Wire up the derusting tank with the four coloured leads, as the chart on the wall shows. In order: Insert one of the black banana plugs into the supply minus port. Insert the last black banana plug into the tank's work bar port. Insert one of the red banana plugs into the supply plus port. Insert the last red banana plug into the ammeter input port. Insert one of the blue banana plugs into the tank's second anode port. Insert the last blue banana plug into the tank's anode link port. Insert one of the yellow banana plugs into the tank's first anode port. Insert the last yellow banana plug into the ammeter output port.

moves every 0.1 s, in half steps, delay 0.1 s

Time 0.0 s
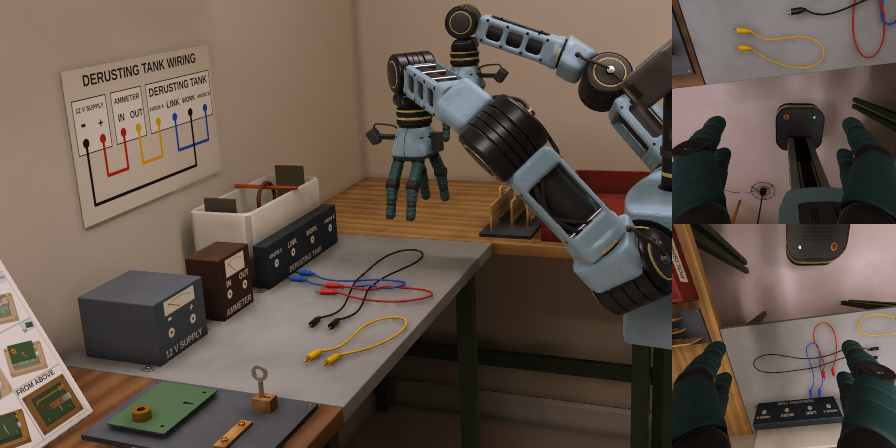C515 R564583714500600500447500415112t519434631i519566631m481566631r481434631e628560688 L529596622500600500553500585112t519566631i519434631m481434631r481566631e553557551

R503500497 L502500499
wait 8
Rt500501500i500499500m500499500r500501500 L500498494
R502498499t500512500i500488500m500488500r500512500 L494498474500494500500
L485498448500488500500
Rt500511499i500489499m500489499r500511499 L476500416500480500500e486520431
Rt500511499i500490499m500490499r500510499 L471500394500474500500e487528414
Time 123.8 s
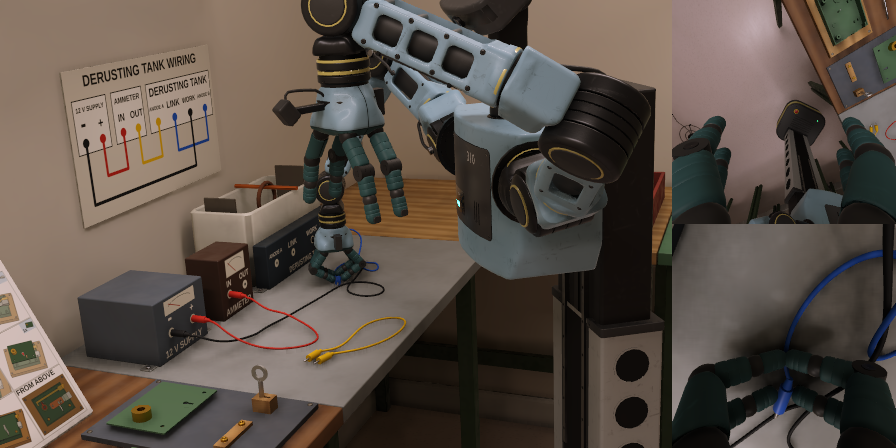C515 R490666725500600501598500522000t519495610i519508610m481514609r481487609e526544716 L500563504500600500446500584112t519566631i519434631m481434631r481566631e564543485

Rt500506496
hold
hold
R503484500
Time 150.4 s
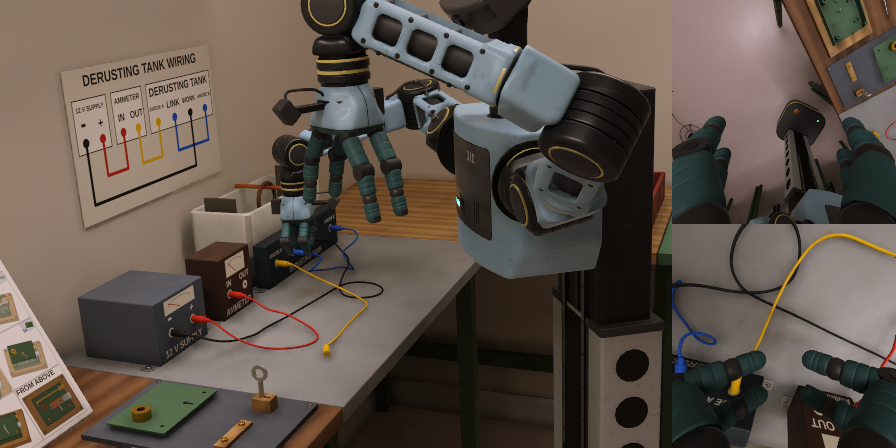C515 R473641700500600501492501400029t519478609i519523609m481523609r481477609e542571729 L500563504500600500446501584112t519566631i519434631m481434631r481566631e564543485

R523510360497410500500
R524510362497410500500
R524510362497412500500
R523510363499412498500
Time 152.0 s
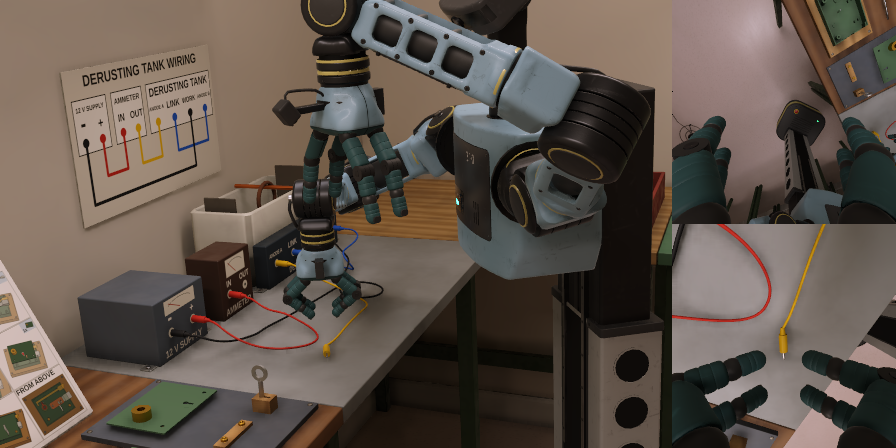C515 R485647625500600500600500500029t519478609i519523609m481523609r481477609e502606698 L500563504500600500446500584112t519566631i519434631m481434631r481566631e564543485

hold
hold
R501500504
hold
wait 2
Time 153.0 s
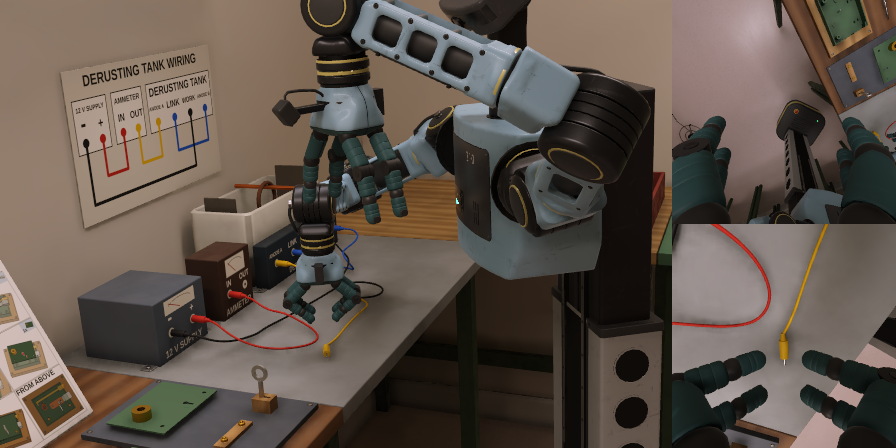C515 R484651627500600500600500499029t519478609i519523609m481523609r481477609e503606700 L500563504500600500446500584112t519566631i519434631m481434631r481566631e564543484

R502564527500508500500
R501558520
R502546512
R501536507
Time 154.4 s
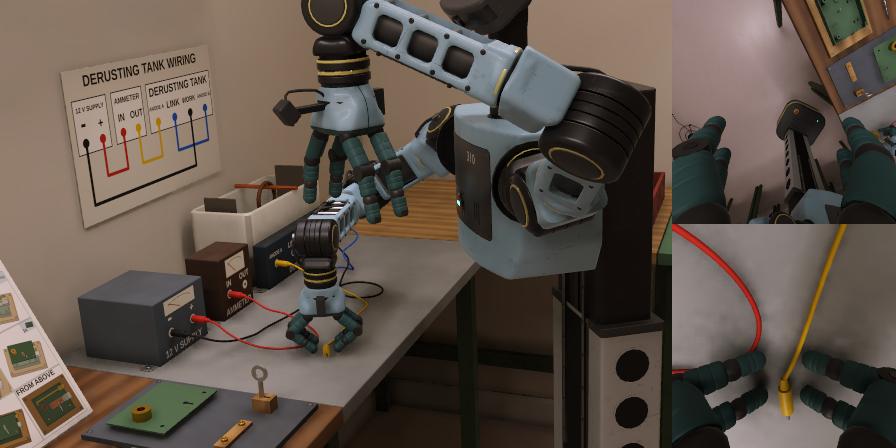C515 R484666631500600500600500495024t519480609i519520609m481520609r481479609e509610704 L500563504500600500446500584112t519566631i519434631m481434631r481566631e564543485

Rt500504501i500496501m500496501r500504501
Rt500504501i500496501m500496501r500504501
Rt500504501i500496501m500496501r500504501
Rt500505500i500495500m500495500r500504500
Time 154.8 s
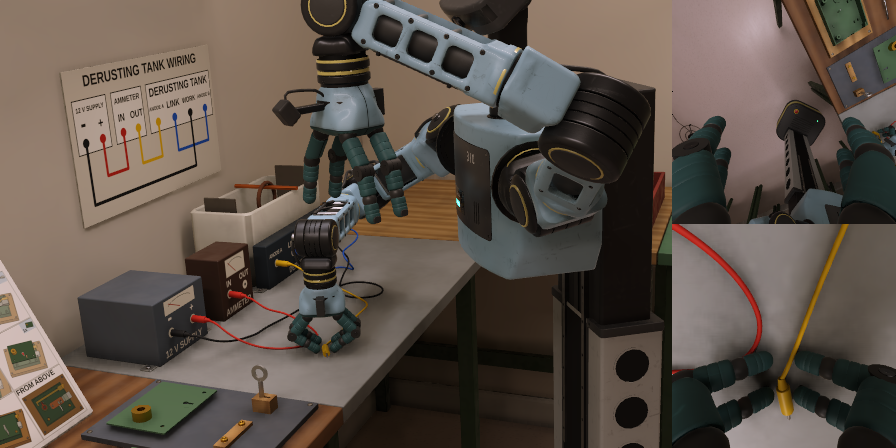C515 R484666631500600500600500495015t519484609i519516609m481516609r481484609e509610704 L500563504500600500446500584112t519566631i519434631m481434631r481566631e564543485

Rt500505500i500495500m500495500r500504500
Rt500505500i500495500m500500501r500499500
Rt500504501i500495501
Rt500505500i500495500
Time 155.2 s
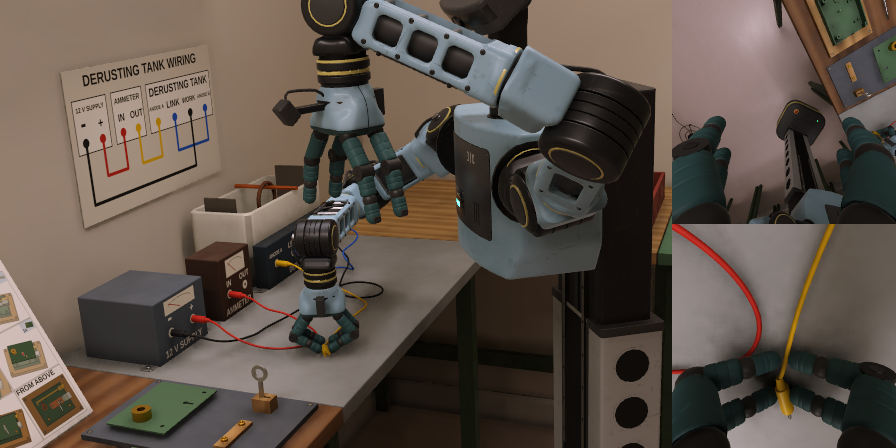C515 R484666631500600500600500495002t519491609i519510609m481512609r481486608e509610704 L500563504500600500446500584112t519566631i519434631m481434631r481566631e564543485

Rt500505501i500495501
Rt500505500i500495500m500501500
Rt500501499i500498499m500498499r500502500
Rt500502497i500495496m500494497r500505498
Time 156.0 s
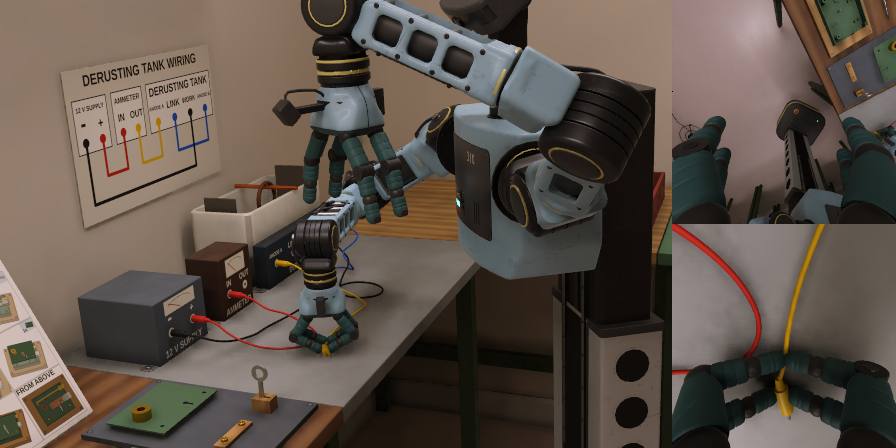C515 R484667631501600500600499495000t519494608i519508608m481511608r481486608e509610704 L500563504500600500446500584112t519566631i519434631m481434631r481566631e564543485

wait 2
R501484502
R501464502
R501440502
R501424504500502500500
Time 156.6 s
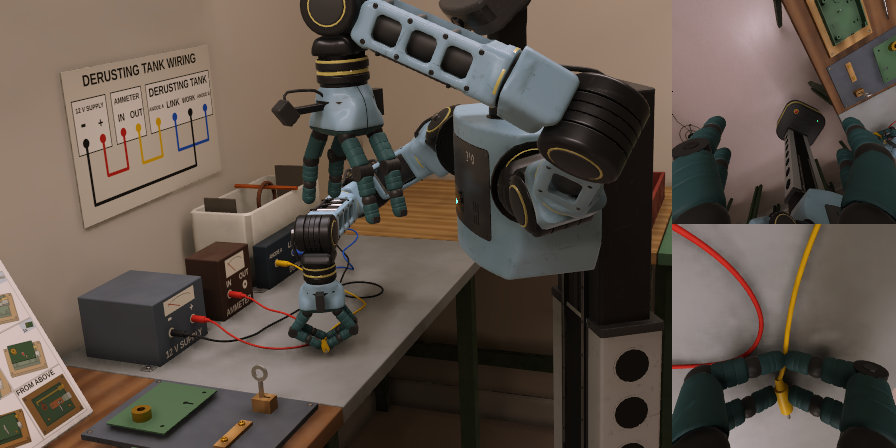C515 R484663631501600500600499495000t519494609i519507609m481511608r481486608e509609704 L499563504500600500446500584112t519566631i519434631m481434631r481566631e564543485

R497422515500506500500
R491426526500514500500
R487446537500538500500
R485462544500564500500
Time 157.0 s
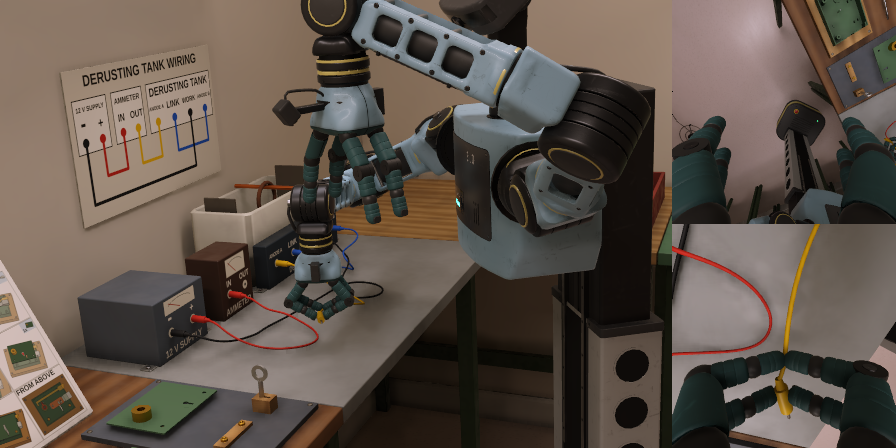C515 R483649635500600500599500486000t519494609i519507609m481511608r481486608e508603707 L500563504500600500446500584112t519566631i519434631m481434631r481566631e564543485

R483480554502582499500
R479490562502586499500
R476498568500588500500
R474500569500588500500
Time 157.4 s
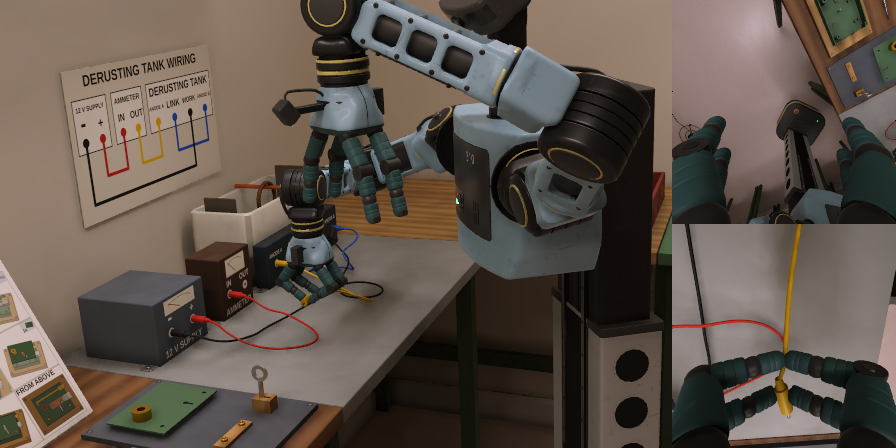C515 R479646644501600500583500444000t519494609i519507609m481511608r481486608e511601711 L500563504500600500446500584112t519566631i519434631m481434631r481566631e564543485

R474500569500588500500
R474502569501586502500
R476502570501586502500
R476502570501586502500
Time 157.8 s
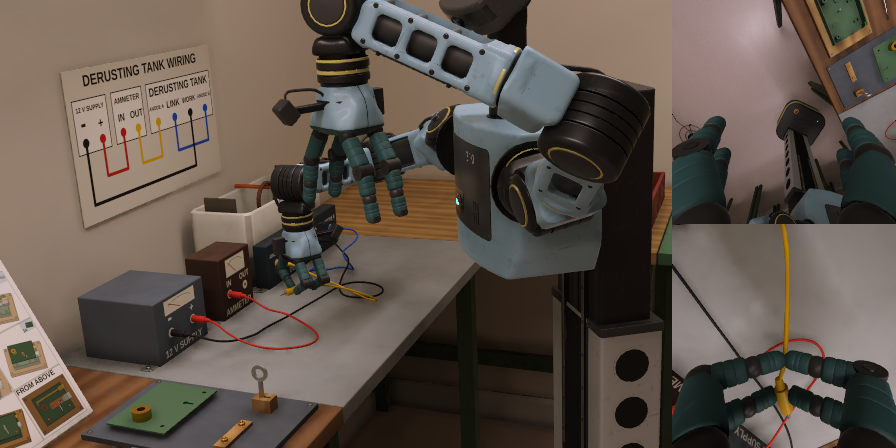C515 R474646656500600500542499409000t519494609i519507609m481511608r481486608e518597718 L500563504500600500446500584112t519566631i519434631m481434631r481566631e564543485

R476500570500588500500
R476500570500588500500
R474502569500588500500
R473504567501586502500
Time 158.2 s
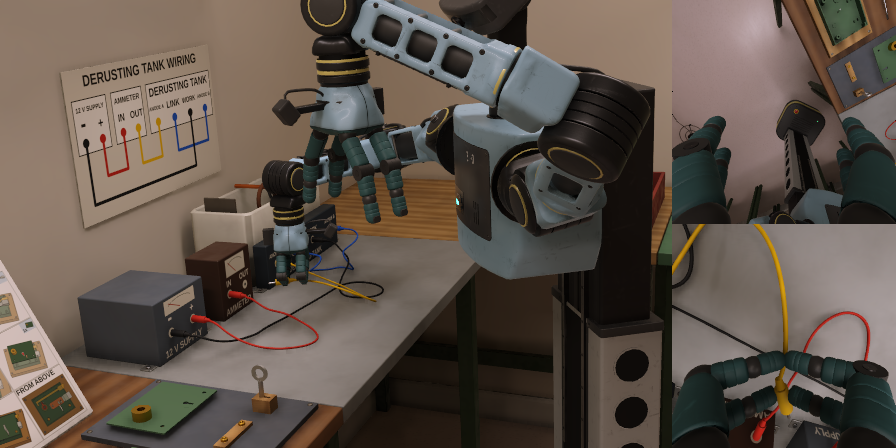C515 R470647669500600499489499401000t519494609i519507609m481511608r481486608e524592722 L500563504500600500446500584112t519566631i519434631m481434631r481566631e564543485

R472510560501580502500
R470518554501568502500
R468528546500544500500
R467536536
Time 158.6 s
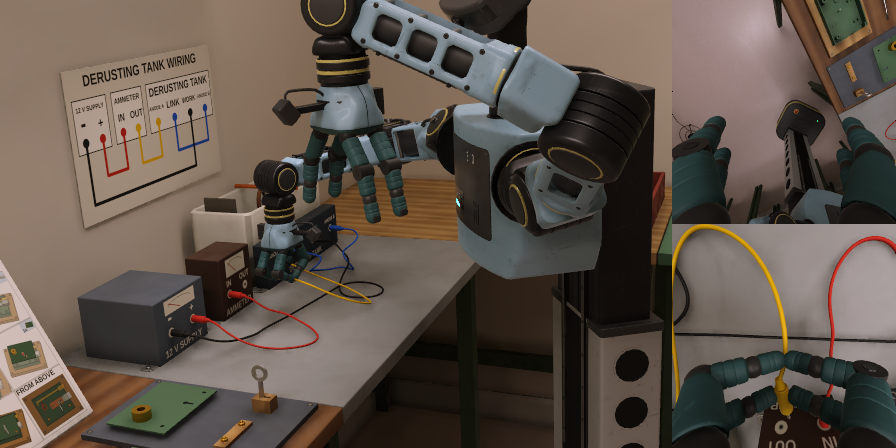C515 R464649679500600500445500417000t519494609i519507609m481511608r481486608e526590724 L500563504500600500446500584112t519566631i519434631m481434631r481566631e564543485

R471536525
R476530515501500502500
R486518509
R495508504501500502500
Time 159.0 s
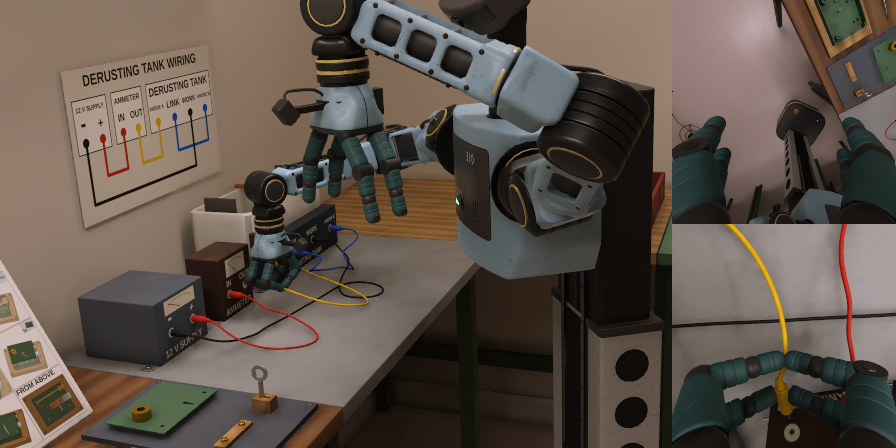C515 R459655683500600499441500420000t519494609i519507609m481511608r481486608e525593723 L499563504500600500446500584112t519566631i519434631m481434631r481566631e564543485

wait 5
R502498499
hold
hold
hold
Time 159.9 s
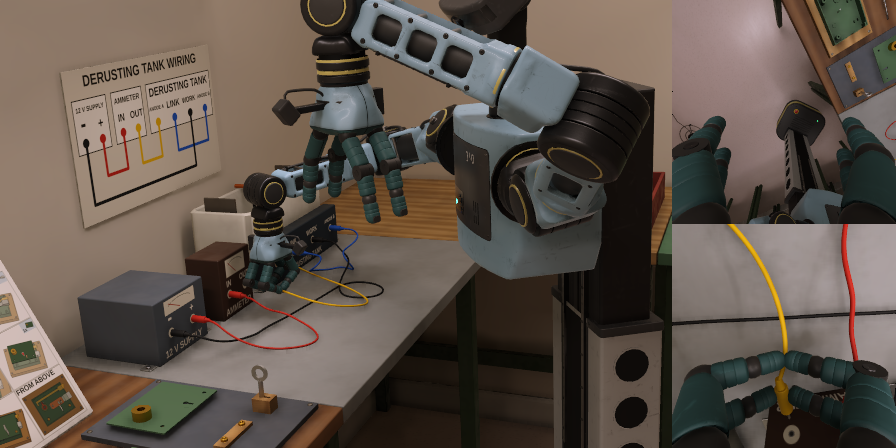C515 R458656684500600500440500420000t519494609i519507609m481511608r481486608e524593722 L500563504500600500446500584112t519566631i519434631m481434631r481566631e564543485

R495498504t500505497i500492495m500493496r500507496
R490496506m500493495
R485496510r500508495
R485496510t500505496m500493495
R485498510i500492494
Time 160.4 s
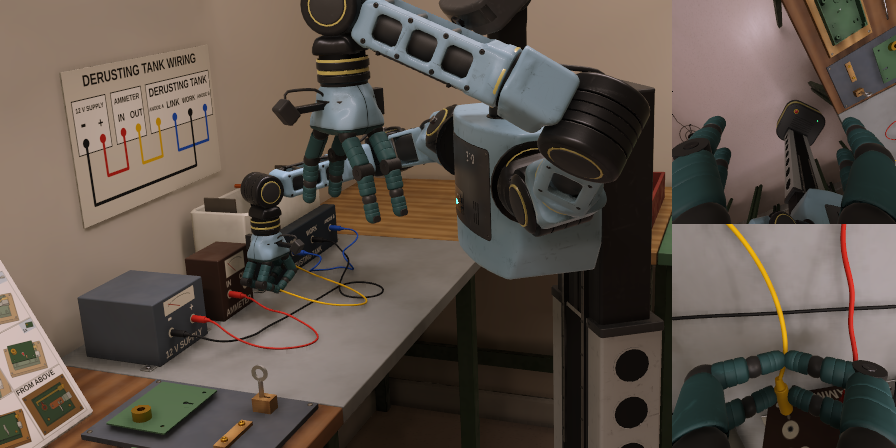C515 R456656685500600500440500420000t519494609i519507609m481510608r481487608e523594721 L500563504500600500446500584112t519566631i519434631m481434631r481566631e564543485

R488498508500500500500
R488498508
R488498508
R490500506500496500500
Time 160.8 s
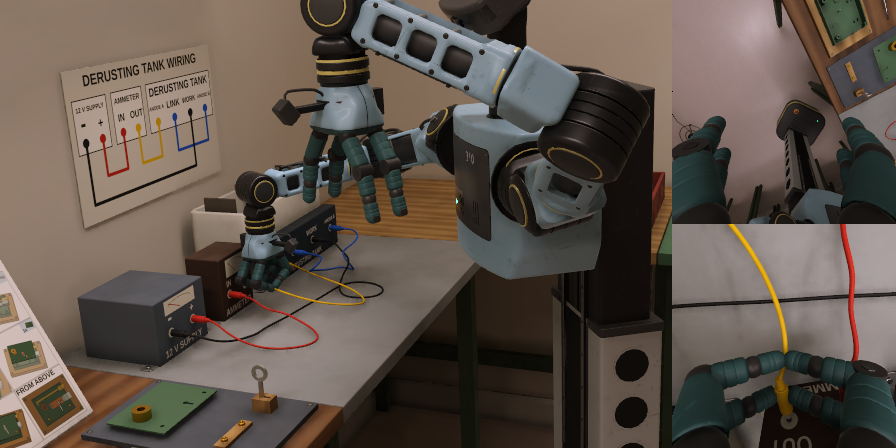C515 R453655686500600500440500420000t519494609i519507609m481510608r481487608e522595720 L500563504500600500446500584112t519566631i519434631m481434631r481566631e564543485

R491500505500492500500
R492502506501484502500
R494504508501480502500
R495506507500478500500
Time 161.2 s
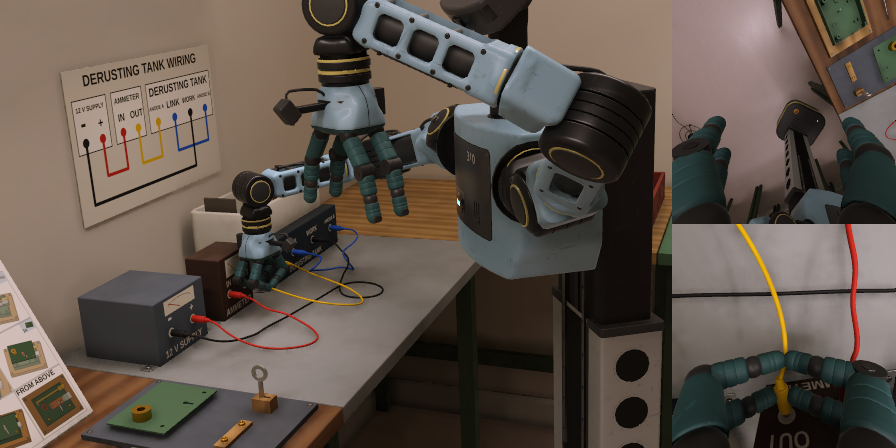C515 R452655687500600500444500417000t519494609i519507609m481510608r481487608e521595720 L500563504500600500446500584112t519566631i519434631m481434631r481566631e564543485

R498506504500482500500
R500504503500488500500
hold
hold
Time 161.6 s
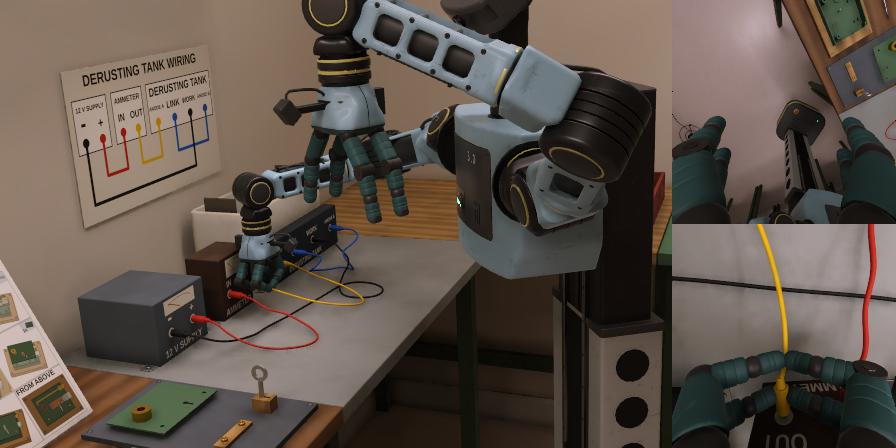C515 R452656688500600500454500411000t519494609i519507609m481509608r481486608e521595720 L500563504500600500446500584112t519566631i519434631m481434631r481566631e564543485

hold
R497500500t500510492i500485488m500487490r500515489
R497498500t500515485i500478476m500480480r500523478
R494496500t500518480i500475468m500477472r500526470
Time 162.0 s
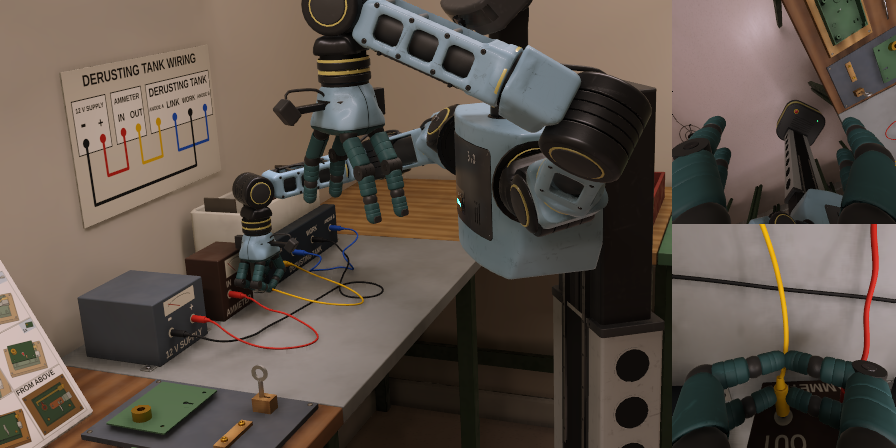C515 R452656688500600500454500411000t519495609i519507609m481508607r481486608e521595720 L500563504500600500446500584112t519566631i519434631m481434631r481566631e564543485

R491496502m500477473
R488496505t500516482
R485498507t500516483i500477470
R484498509
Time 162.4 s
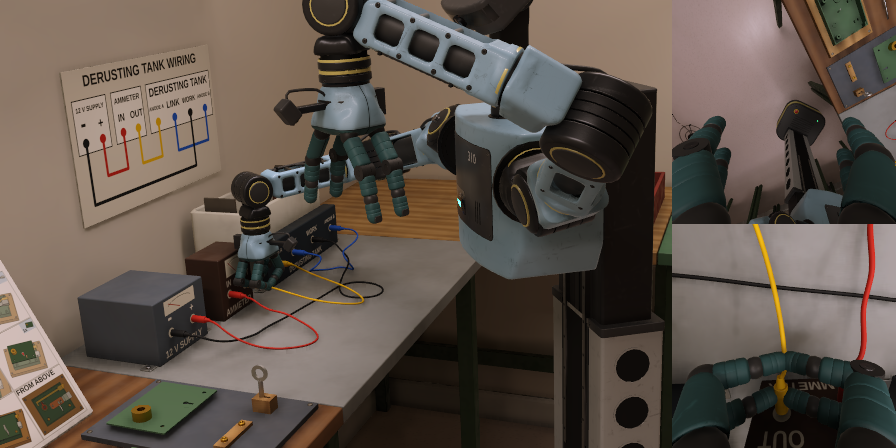C515 R451656688500600500454500411000t519496607i519505608m481507606r481487608e521596720 L500563504500600500446500584112t519566631i519434631m481434631r481566631e564543485

R484500509
hold
R491500505
hold
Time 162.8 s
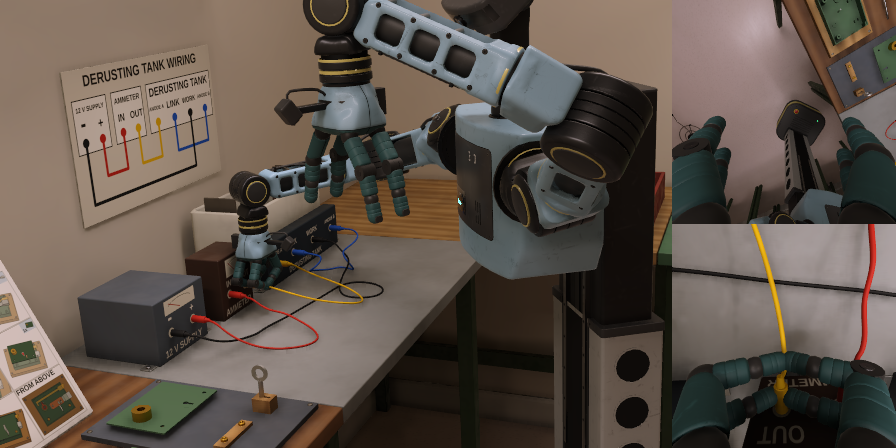C515 R450656688500600500454500411000t519496607i519505608m481507606r481487608e520596719 L500563504500600500446500584112t519566631i519434631m481434631r481566631e564543485

hold
R498500501
R504500499
hold
R504500499
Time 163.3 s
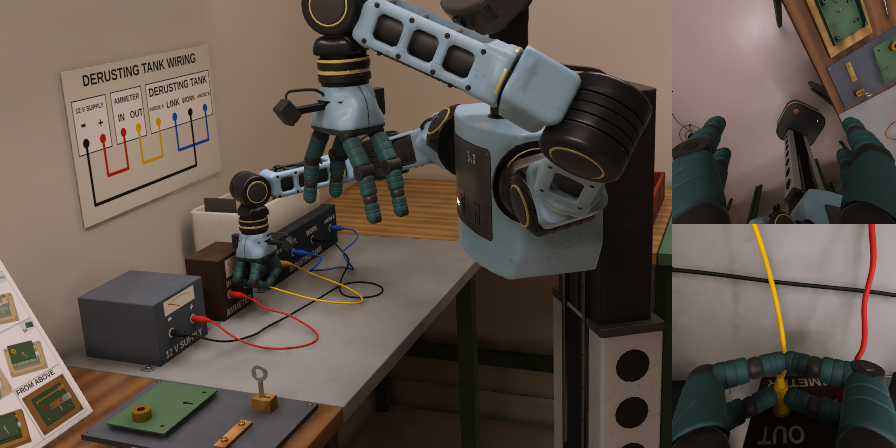C515 R451656688500600500454500411000t519496607i519505608m481507606r481487608e520596719 L500563504500600500446500584112t519566631i519434631m481434631r481566631e564543485

hold
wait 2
Rt500514487i500478475m500480479r500524475
Rt500499503i500493497m500494499r500511496
R502500499t500475512i500521511m500520512r500486510
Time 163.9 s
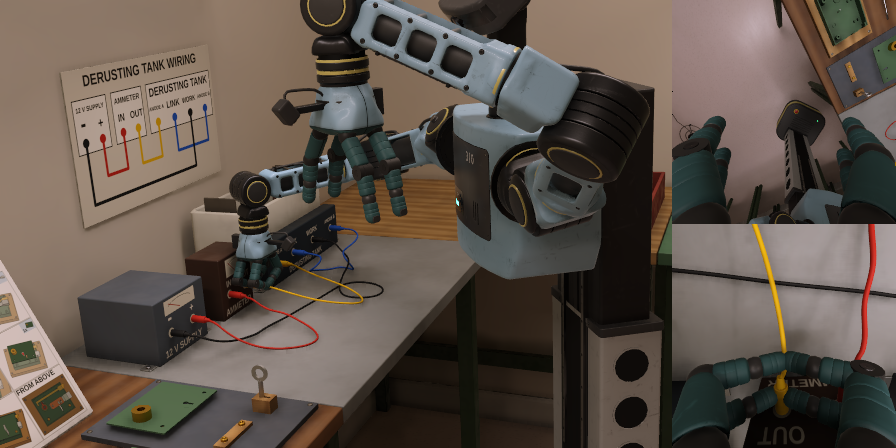C515 R451656688500600500454500411000t519496607i519505608m481507606r481487608e521596720 L500563504500600500446500584112t519566631i519434631m481434631r481566631e564543485

R502500499t500470511i500532511m500531513r500475511
Rt500469508i500537509m500535511r500472510
Rt500485503i500523504m500520505r500482505
Ri500508501m500507501r500494501
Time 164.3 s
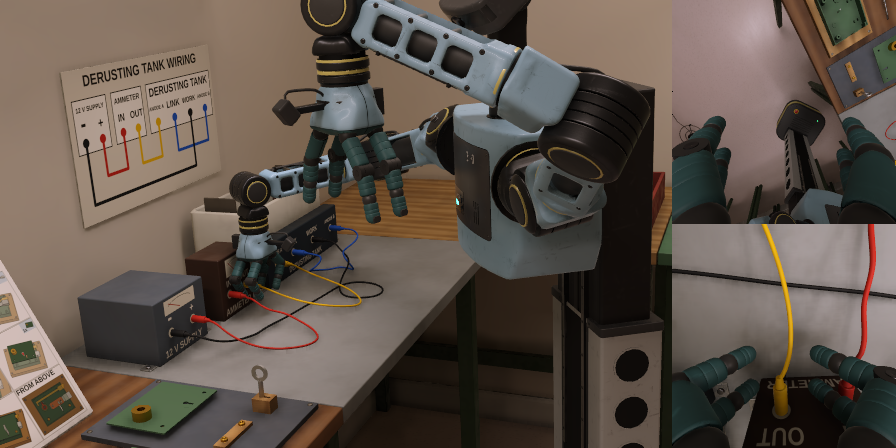C515 R451656688500600500454500411056t519464620i519536620m481535620r481464620e520596720 L500563504500600500446500584112t519566631i519434631m481434631r481566631e564543485

Ri500499500
Ri500498500m500503500
Rm500504500r500501500
R502498499
Rm500505500e497496500
R505488496
